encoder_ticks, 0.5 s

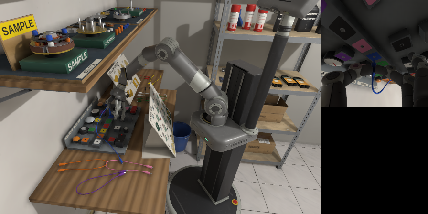R joints 41 43 -18 91 40 65 140, 559 -426 937, 50 21 -84, -37 93 1, 3, tips 0 -16 159, 30 91 178, 0 10 161, -30 91 177. Torso joints 754. Base. Camera 728 691 1714, -36 -75 -56, -91 42 2
2514,2534,1848,3082,2502,2783,3637,3,0,-16,159,30,91,178,0,10,161,-30,91,177,754,0,0,2048

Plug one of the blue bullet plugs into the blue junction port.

2526,2542,1858,3097,2536,2769,3619,0,0,-6,152,30,93,177,0,-6,151,-30,94,177,754,0,0,2048
